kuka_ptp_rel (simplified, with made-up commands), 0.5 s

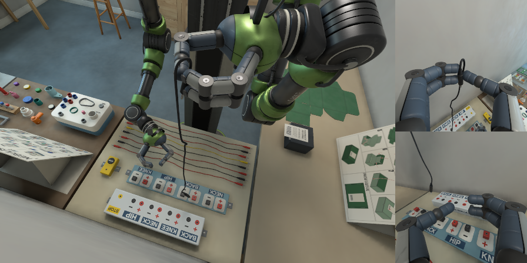R joints -3 -21 92 93 -62 -14, 466 -55 159, 90 41 -14, 42 -91 0, 22, tips 0 -20 129, 12 19 131, -12 19 131. L joints 6 20 144 81 -91 77, 516 68 660, 81 -58 -9, -58 -82 0, 3, tips 0 10 129, 12 -10 130, -12 -11 131. Torso joints 760. Base. Camera 664 124 810, -52 -10 -85, -28 96 6

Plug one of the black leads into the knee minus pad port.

R: GRIP(21.9)
L: GRIP(0.0)
